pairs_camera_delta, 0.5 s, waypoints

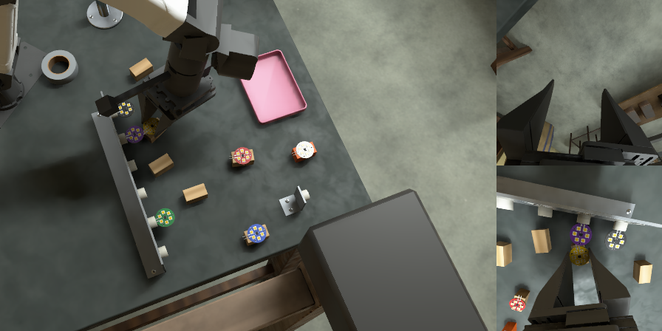R -158 -66 954, -27 45 85, -68 -71 16, 29. L 165 -490 1052, -11 34 93, 41 -84 35, 75. Camera 1717, 6 -35 -94

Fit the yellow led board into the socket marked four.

R: position x=+14 y=+33 z=-19 rotation rx=-1.5 ry=+7.1 rz=+15.2 grip=-10 | L: position x=+0 y=+0 z=+0
